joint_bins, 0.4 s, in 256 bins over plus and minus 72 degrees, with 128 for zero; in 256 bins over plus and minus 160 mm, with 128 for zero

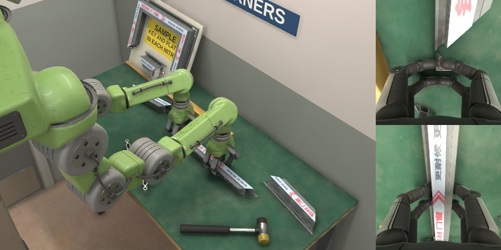R joints -9 12 46 33 144 111 -28, 580 -122 24, 0 0 -100, -100 -1 0, 14, tips 19 -14 146, 18 16 146, -18 16 146, -18 -15 146. L joints -11 23 29 37 34 -108 46, 596 101 1, 0 0 -100, -100 -1 0, 5, tips 18 11 131, 18 -10 131, -18 -6 130, -18 6 130. Torso joints 791. Base. Camera -118 -808 1119, 47 57 -68, 77 -63 0

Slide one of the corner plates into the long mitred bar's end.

128 128 128 128 128 128 128 0 128 128 128 128 128 128 128 128 128 128 128 128 127 129 128 127 128 129 129 0 128 128 128 128 128 128 128 128 128 128 128 128 128 128 128 128
